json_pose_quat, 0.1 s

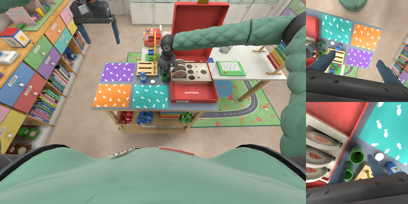R 704 -82 853, 0 0 -100, -67 74 0, 55. L 579 204 1162, 0 0 -100, 0 100 0, 110. Base. Head 0 60. Camera 130 2 1452, 49 0 -87, 0 -100 0
{"right": {"position": [0.704, -0.082, 0.853], "rotation": [0.002, 0.358, -0.934, 0.002], "gripper": 0.055}, "left": {"position": [0.579, 0.204, 1.162], "rotation": [0.001, 0.000, 1.000, 0.000], "gripper": 0.110}, "base": [0.000, 0.000, 0.000], "head": [0.000, 1.051]}

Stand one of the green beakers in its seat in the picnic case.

{"right": {"position": [0.704, -0.083, 0.850], "rotation": [0.003, 0.379, -0.925, 0.002]}, "left": {"position": [0.579, 0.203, 1.162]}}
